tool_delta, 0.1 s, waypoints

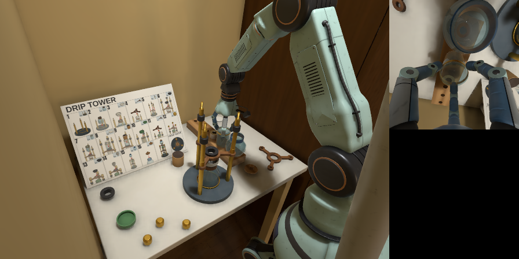R 146 550 807, 0 100 0, -95 0 -33, 52, tips 0 -34 146, 30 17 146, -30 16 146. Base. Camera 659, 2 56 83, 100 -4 0

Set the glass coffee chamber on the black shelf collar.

R512514413500500500485t500516495i481489493m520489492 B500500500
